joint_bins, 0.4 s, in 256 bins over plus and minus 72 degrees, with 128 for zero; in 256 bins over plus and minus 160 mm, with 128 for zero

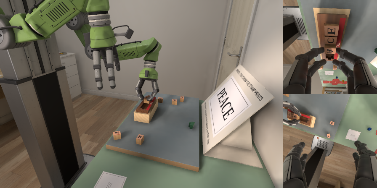R joints -11 -55 94 80 120 155 -162, 369 -120 1064, 4 10 -99, 33 -94 -7, 126, tips 18 -74 147, 18 74 147, -18 74 147, -18 -74 147. L joints 3 -18 36 83 65 -126 -134, 419 127 877, -1 -35 -94, 100 0 -1, 26, tips 18 22 147, 18 -21 147, -18 -17 146, -18 16 146. Torso joints 816. Base. Camera 620 -553 1212, -29 87 -40, 95 31 -1

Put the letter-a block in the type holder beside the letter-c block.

128 128 128 128 128 128 128 255 128 128 128 128 128 128 128 128 128 128 128 128 128 129 125 127 126 132 125 22 128 129 127 128 127 128 128 128 128 128 129 127 128 128 128 128
